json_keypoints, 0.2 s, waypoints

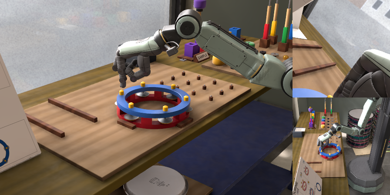R 635 306 877, 26 11 -96, 88 39 29, 0, tips 27 52 97, 23 56 149, 8 52 89, -13 48 80. Camera -97 1175 1320, 55 -74 -40, -80 -60 1
{"arm": {"points": [603.0, 293.0, 991.9, 625.9, 302.1, 874.0, 643.4, 309.9, 879.7], "thumb": [27.4, 52.4, 96.6], "index": [23.4, 56.4, 148.5], "middle": [7.9, 52.3, 89.4], "ring": [-13.5, 48.4, 79.8]}}

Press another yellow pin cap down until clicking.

{"arm": {"points": [600.9, 298.1, 964.2, 624.2, 307.9, 846.5, 641.7, 315.6, 852.3], "thumb": [27.7, 53.1, 96.2], "index": [23.2, 57.9, 148.8], "middle": [7.8, 52.1, 89.5], "ring": [-13.5, 48.4, 79.7]}}
